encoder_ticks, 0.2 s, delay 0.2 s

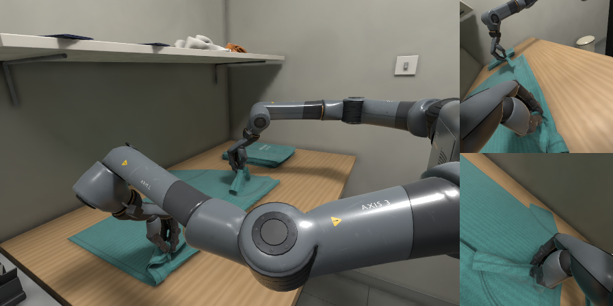R joints 75 54 -67 67 -107 65 -147, 698 -174 882, -13 1 -99, 99 -2 -13, 0, tips 17 42 122, 24 57 124, 6 56 124, -13 51 121. L joints 59 45 -30 54 97 -102 -72, 631 291 860, -15 0 -99, 2 100 0, 0, tips 15 -42 121, 24 -56 124, 6 -56 124, -13 -50 121. Torso joints 553. Base. Camera 225 636 1251, 51 -80 -31, -85 -53 -3
2901,2657,1291,2811,833,2785,375,0,17,42,122,24,57,124,6,56,124,-13,51,121,2720,2562,1710,2659,3150,892,1229,0,15,-42,121,24,-56,124,6,-56,124,-13,-50,121,553,0,0,2048

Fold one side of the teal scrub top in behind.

2909,2647,1284,2865,824,2798,404,0,23,74,103,22,34,113,6,45,119,-13,51,121,2585,2666,1775,2846,3200,908,1300,0,22,-74,103,22,-34,114,6,-45,119,-13,-51,121,553,26,-1,2012
